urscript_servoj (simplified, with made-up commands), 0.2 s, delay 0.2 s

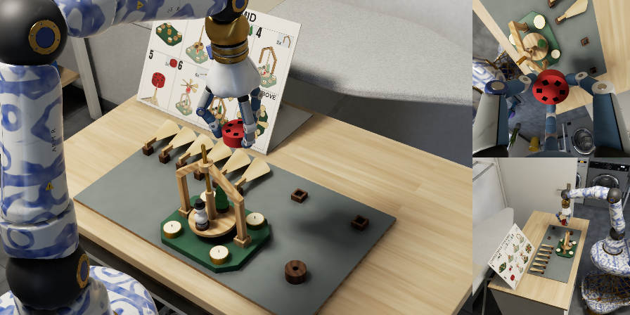R joints -21 12 -39 100 7 71 49, 455 -96 263, -1 -2 -100, 35 -94 1, 51, tips 0 -34 146, 29 17 146, -28 16 146. Torso joints 502. Base. Camera -375 -594 959, 67 41 -61, 47 -88 -8
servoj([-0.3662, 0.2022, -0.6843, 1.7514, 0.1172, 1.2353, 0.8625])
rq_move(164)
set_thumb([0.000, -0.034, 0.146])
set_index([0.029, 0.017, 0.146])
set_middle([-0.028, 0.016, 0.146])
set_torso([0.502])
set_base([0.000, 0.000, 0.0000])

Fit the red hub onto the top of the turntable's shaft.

servoj([-0.4921, 0.1049, -0.6249, 1.8534, 0.0521, 1.2162, 1.0524])
rq_move(190)
set_thumb([0.000, -0.022, 0.143])
set_index([0.014, 0.007, 0.140])
set_middle([-0.014, 0.008, 0.141])
